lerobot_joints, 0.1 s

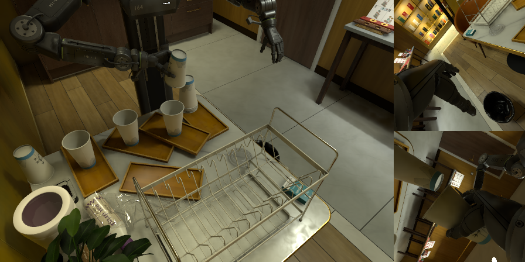R joints 60 57 -100 126 49 6 -69, 386 -8 997, 73 61 -31, -61 79 10, 58, tips 13 4 105, 18 75 106, 4 75 105, -11 74 102, -23 75 91. L joints -33 53 31 124 53 -64 12, 384 419 960, 0 0 -100, -100 0 0, 81, tips 13 10 103, 18 -89 104, 3 -89 105, -11 -90 102, -24 -88 86. Torso joints 797. Base. Camera 1171 -278 1509, -64 29 -71, 41 91 0
{"right_j1.pos": 59.6, "right_j2.pos": 56.7, "right_j3.pos": -99.8, "right_j4.pos": 126.5, "right_j5.pos": 49.4, "right_j6.pos": 6.2, "right_j7.pos": -69.4, "right_grip.pos": 73, "right_thumb_x.pos": 12.9, "right_thumb_y.pos": 4.3, "right_thumb_z.pos": 105.1, "right_index_x.pos": 17.8, "right_index_y.pos": 75.4, "right_index_z.pos": 105.7, "right_middle_x.pos": 3.6, "right_middle_y.pos": 75.4, "right_middle_z.pos": 105.4, "right_ring_x.pos": -10.9, "right_ring_y.pos": 74.1, "right_ring_z.pos": 102.0, "right_little_x.pos": -23.0, "right_little_y.pos": 74.7, "right_little_z.pos": 91.5, "left_j1.pos": -32.8, "left_j2.pos": 52.9, "left_j3.pos": 30.7, "left_j4.pos": 124.3, "left_j5.pos": 52.7, "left_j6.pos": -64.4, "left_j7.pos": 12.5, "left_grip.pos": 100, "left_thumb_x.pos": 12.6, "left_thumb_y.pos": 10.3, "left_thumb_z.pos": 103.3, "left_index_x.pos": 17.8, "left_index_y.pos": -89.0, "left_index_z.pos": 104.3, "left_middle_x.pos": 3.3, "left_middle_y.pos": -89.5, "left_middle_z.pos": 105.3, "left_ring_x.pos": -10.6, "left_ring_y.pos": -90.1, "left_ring_z.pos": 102.1, "left_little_x.pos": -23.7, "left_little_y.pos": -87.9, "left_little_z.pos": 85.7, "t1.pos": 796.7, "forward.pos": 0.0, "left.pos": 0.0, "turn_left.pos": 0.0}

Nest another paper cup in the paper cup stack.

{"right_j1.pos": 59.1, "right_j2.pos": 48.8, "right_j3.pos": -104.6, "right_j4.pos": 124.3, "right_j5.pos": 40.4, "right_j6.pos": 11.4, "right_j7.pos": -74.7, "right_grip.pos": 53, "right_thumb_x.pos": 12.8, "right_thumb_y.pos": 13.3, "right_thumb_z.pos": 105.2, "right_index_x.pos": 17.8, "right_index_y.pos": 69.9, "right_index_z.pos": 105.9, "right_middle_x.pos": 3.6, "right_middle_y.pos": 74.0, "right_middle_z.pos": 105.4, "right_ring_x.pos": -10.8, "right_ring_y.pos": 71.7, "right_ring_z.pos": 102.0, "right_little_x.pos": -22.9, "right_little_y.pos": 73.7, "right_little_z.pos": 92.0, "left_j1.pos": -32.8, "left_j2.pos": 52.9, "left_j3.pos": 30.7, "left_j4.pos": 124.3, "left_j5.pos": 52.8, "left_j6.pos": -64.4, "left_j7.pos": 12.4, "left_grip.pos": 100, "left_thumb_x.pos": 12.6, "left_thumb_y.pos": 10.3, "left_thumb_z.pos": 103.3, "left_index_x.pos": 17.8, "left_index_y.pos": -89.0, "left_index_z.pos": 104.3, "left_middle_x.pos": 3.3, "left_middle_y.pos": -89.5, "left_middle_z.pos": 105.3, "left_ring_x.pos": -10.6, "left_ring_y.pos": -90.1, "left_ring_z.pos": 102.1, "left_little_x.pos": -23.7, "left_little_y.pos": -87.9, "left_little_z.pos": 85.8, "t1.pos": 796.7, "forward.pos": 0.0, "left.pos": 0.0, "turn_left.pos": 0.0}
